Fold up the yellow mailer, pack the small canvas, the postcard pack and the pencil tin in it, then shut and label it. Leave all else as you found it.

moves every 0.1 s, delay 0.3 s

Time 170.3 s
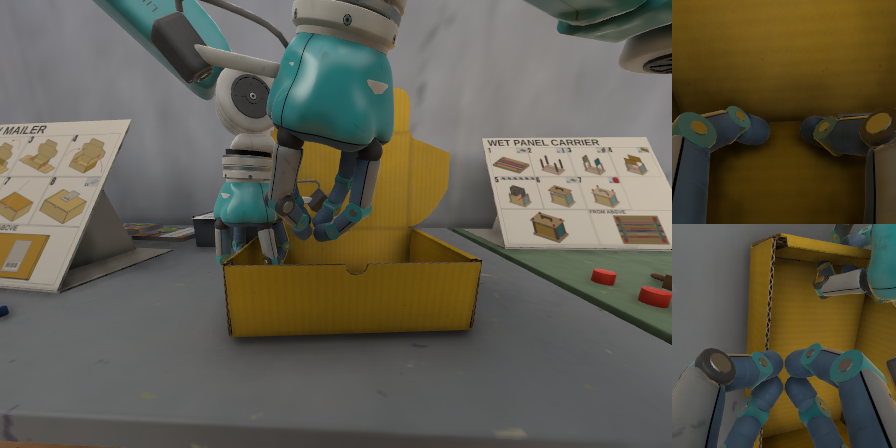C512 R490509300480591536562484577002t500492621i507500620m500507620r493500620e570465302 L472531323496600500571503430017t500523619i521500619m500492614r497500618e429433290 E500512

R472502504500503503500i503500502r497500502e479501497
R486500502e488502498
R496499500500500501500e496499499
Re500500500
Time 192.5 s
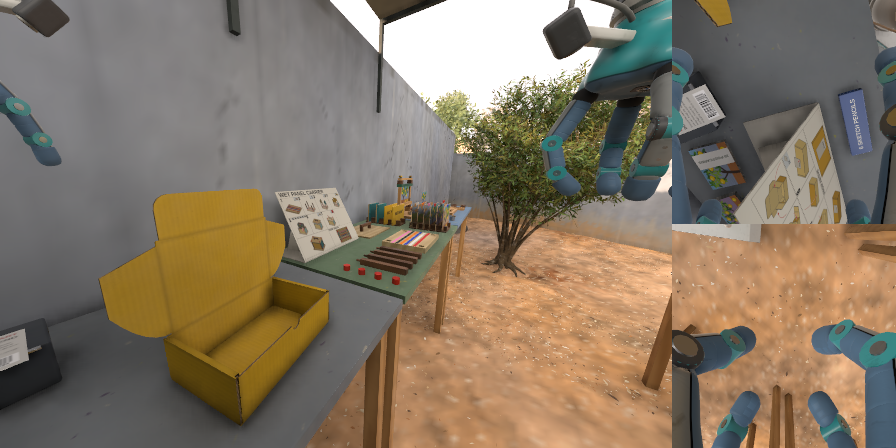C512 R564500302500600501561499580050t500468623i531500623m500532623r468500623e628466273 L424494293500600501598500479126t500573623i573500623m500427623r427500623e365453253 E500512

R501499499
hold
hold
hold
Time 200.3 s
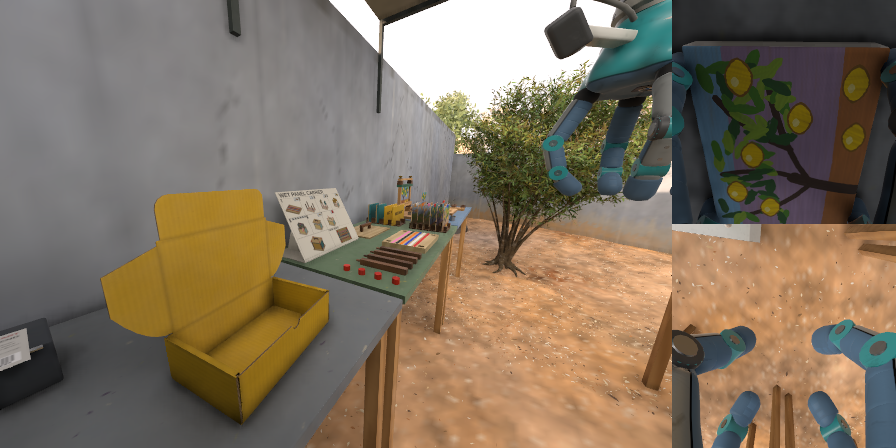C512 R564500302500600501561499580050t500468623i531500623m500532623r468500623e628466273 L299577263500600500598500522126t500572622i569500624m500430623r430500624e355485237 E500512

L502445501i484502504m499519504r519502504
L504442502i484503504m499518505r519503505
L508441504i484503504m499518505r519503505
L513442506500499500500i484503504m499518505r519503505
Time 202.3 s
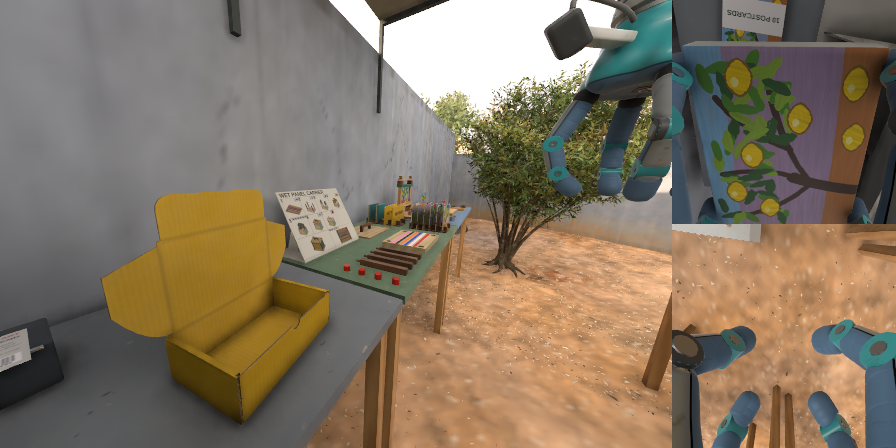C512 R564500302500600501561499580050t500468623i531500623m500532623r468500623e628466273 L341506275500600500597500525126t500572623i569500624m500430623r430500623e360450206 E500512

L551485511i485505503m498516504r519505504
L556485512501499500500i485505504m498516504r519505504
L556487512i485505504m498516504r519505504
L556489512i485505504m498516504r519505504
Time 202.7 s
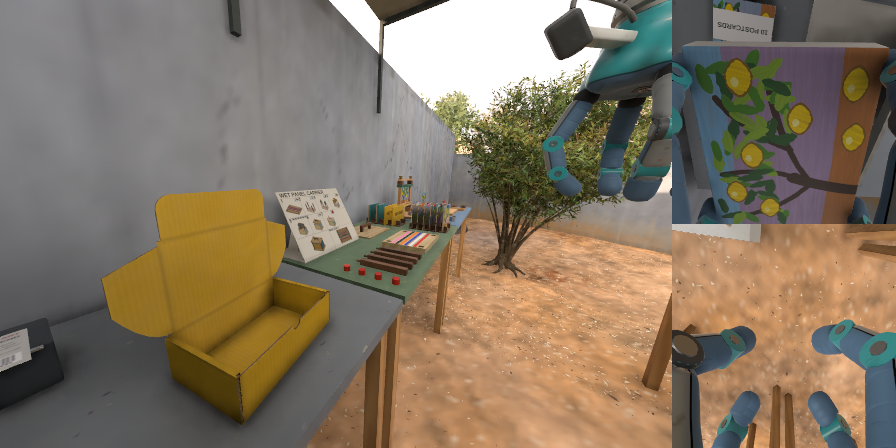C512 R564500302500600501561499580050t500468623i531500623m500532623r468500623e628466273 L352503278500600500597500525126t500572623i569500623m500430623r430500623e360449206 E500512

L557492512i485505504m498516504r519505505
L557495512500499499500t499489503i485505503m498516504r519505504
L556498512i485505503m498515504r519505504
L557501512500499500500t499489503i486505503m498515504r519505504
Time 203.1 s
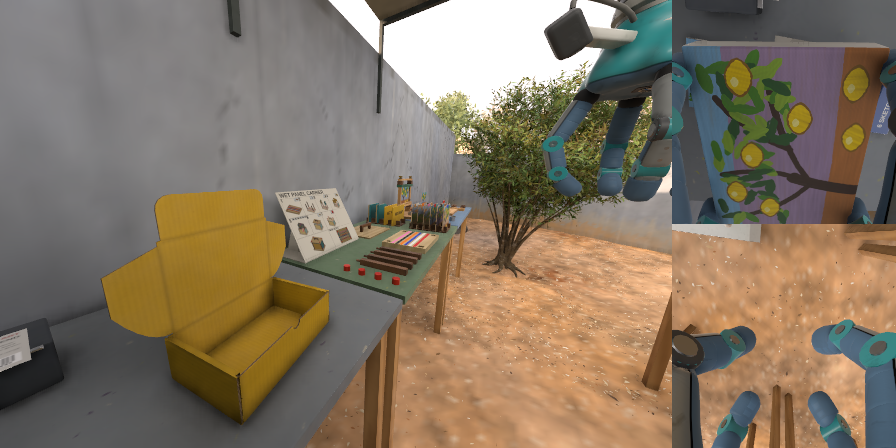C512 R564500302500600501561499580050t500468623i531500623m500532623r468500623e628466273 L380498284500600500597500526126t500572623i569500624m500430623r430500623e358450216 E500512

L557503512500499500500t499489503i486505504m498515504r519505504e505505549
L556504513i486505504m498515504r519505505
L555507515501499499500i486505504m498515504r519505505
L554512516i485505504m498515504r519505505
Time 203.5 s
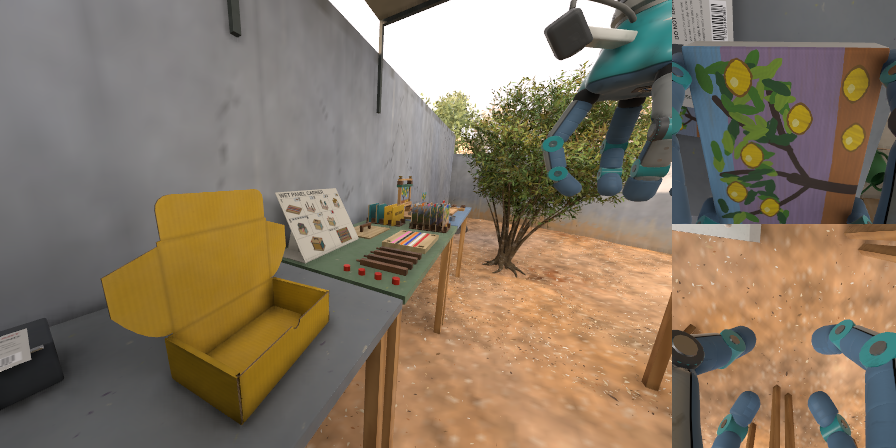C512 R564500302500600501561499580050t500468623i531500623m500532623r468500623e628466273 L402499289499600500596501527126t500572623i569500623m500430623r430500623e358452230 E500512

L552516519500499499500t499489503i486506503m498515504r519506504
L550520522t499489503i486506503m498515504r519506504e530510552
L547523523500499500500t499490503i486506504m498515504r519506504
L545525524501499500500i486506504m498515504r519506504
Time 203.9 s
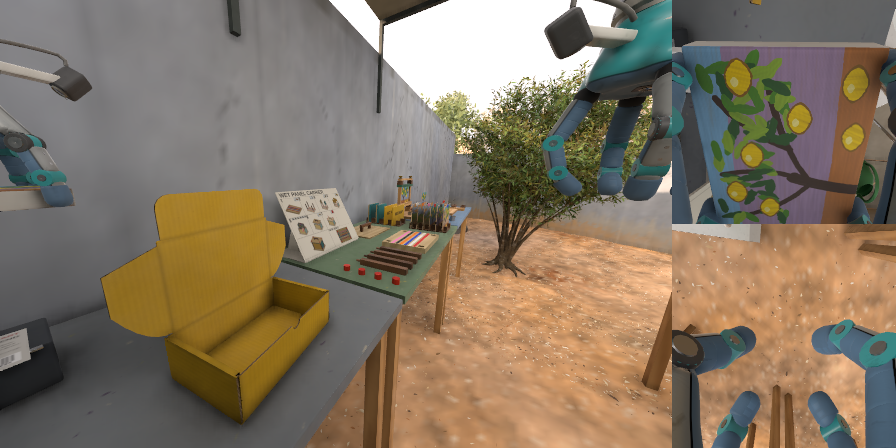C512 R564500302500600501561499580050t500468623i531500623m500532623r468500623e628466273 L426503297500600500596500528126t500572623i569500624m500430623r430500624e365455254 E500512

L543527526501499499500i486506504m498515504r518506504
L540529527i485506504m498515504r518506504
L536530530i485506503m498515504r518506504
L530532534500499500500i485506503m498515504r518506504
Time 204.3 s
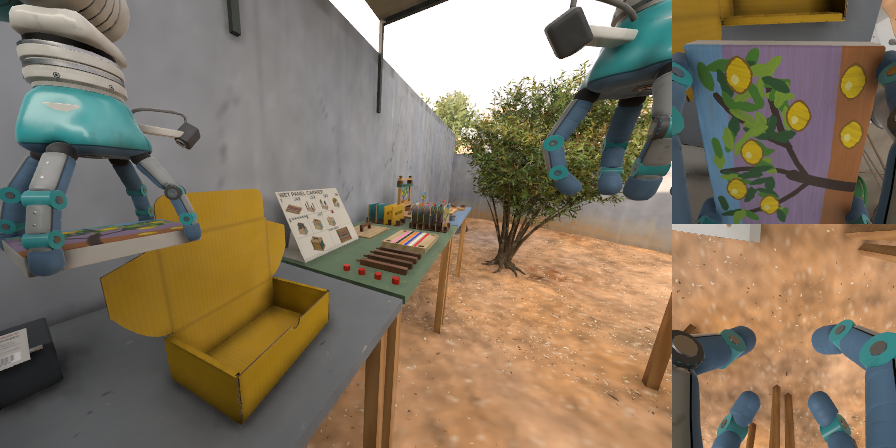C512 R564500302500600501561499580050t500468623i531500623m500532623r468500623e628466273 L449516309500600500595500530126t500571623i569500624m500429623r431500624e383463280 E500512

L523534538i486506503m498515504r518506504
L515535541501499499500i486506504m498515504r518506504
L508535541i486506504m498515504r518506504
L505534541501499500500i486506504m498515504r518506504
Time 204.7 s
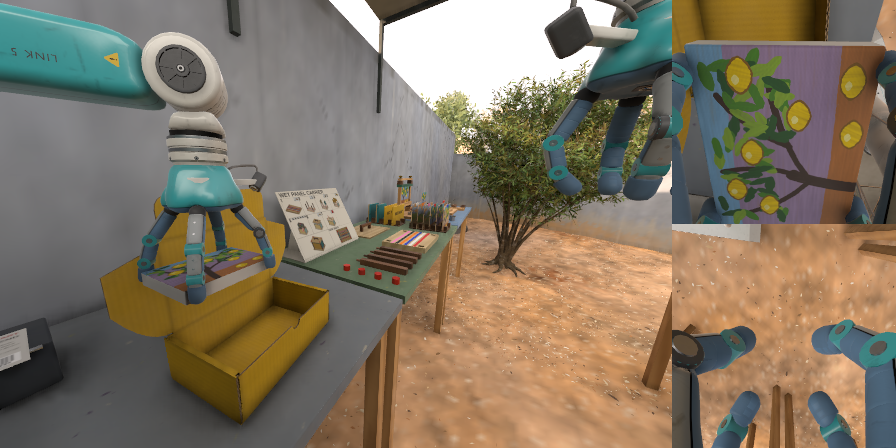C512 R564500302500600501561499580050t500468623i531500623m500532623r468500623e628466273 L461529322500600499595501531126t500571623i569500624m500429623r431500624e396470289 E500512

L503529536i486506503m498515504r518506504
L501521528i486506503m498515504r518506504
L499513517i486506503m498514504r518506504
L499504506i486506504m498514504r518506504
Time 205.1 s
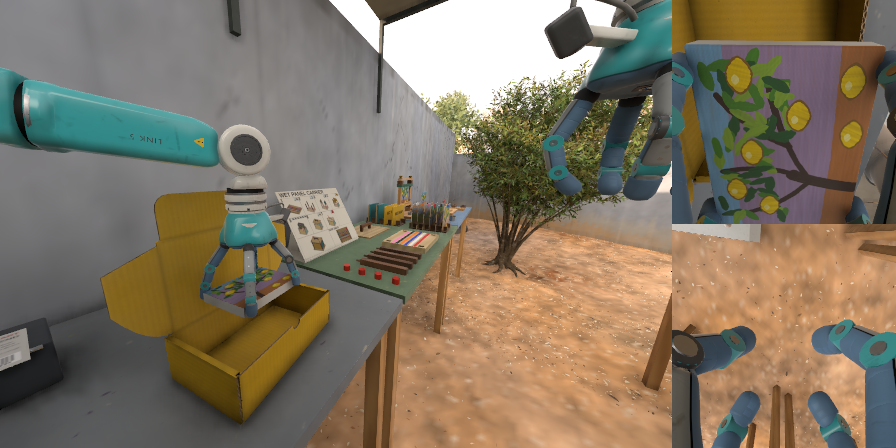C512 R564500302500600501561499580050t500468623i531500623m500532623r468500623e628466273 L466546342500600499595500533126t500571623i569500624m500429623r431500624e412482296 E500512

Li486506504m498515504r518506504
Li486506504m498515504r518506504
Li485506504m498515504r518506504
Li485506503m498515504r518506504
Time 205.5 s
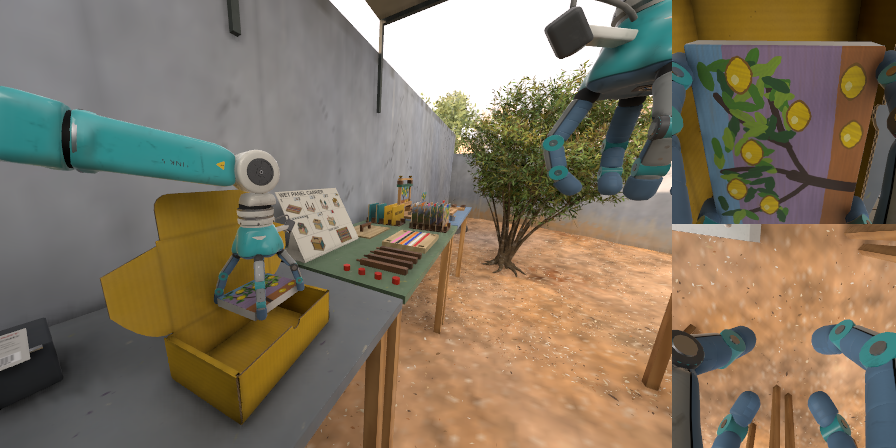C512 R564500302500600501561499580050t500468623i531500623m500532623r468500623e628466273 L466550347500600500595500532126t500571623i569500624m500429623r431500624e416485296 E500512

Li485506503m498515504r518506504
Li486506503m498515504r518506504
Li486506504m498515504r518506504
Li486506504m498515504r518506504
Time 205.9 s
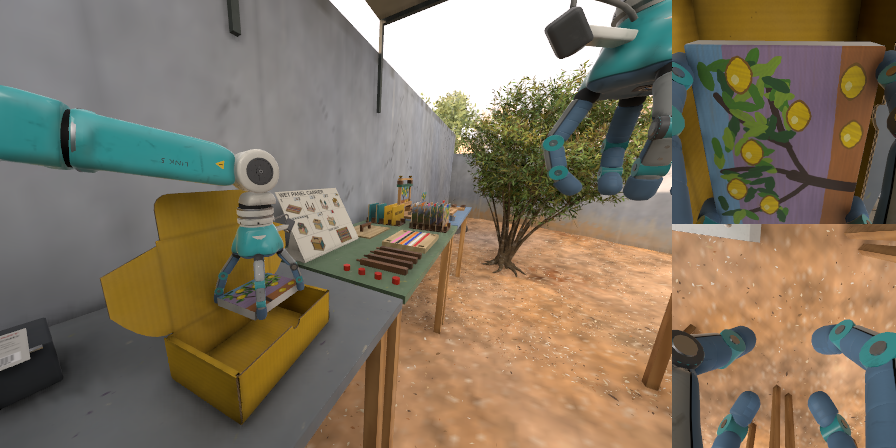C512 R564500302500600501561499580050t500468623i531500623m500532623r468500623e628466273 L466550347500600500595500532126t500571623i569500624m500429623r431500624e416484296 E500512

Li486506504m498515504r518507504
Li485506504m498515504r518507504
L500500499i485505503m498515504r518507504
L498510500500500501500i485505503m498515504r518507504
L497523501501500502500i486505504m498515504r518507504
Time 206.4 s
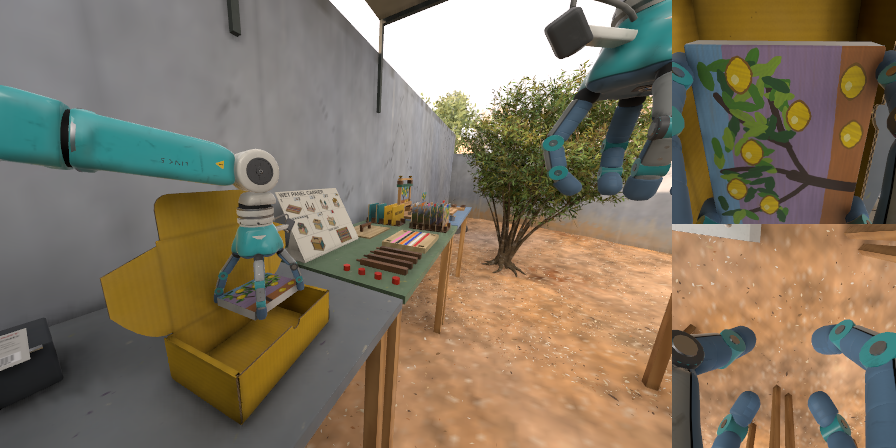C512 R564500302500600501561499580050t500468623i531500623m500532623r468500623e628466273 L466550347500600500595500532126t500571623i569500624m500429623r431500624e415484296 E500512

L498533501i486505504m498515504r518507504
L500537499i486505504m498515504r518507504
L500535498t500490503i485505503m498515504r518507504
L500529499501500501500i485505503m498515504r518507504
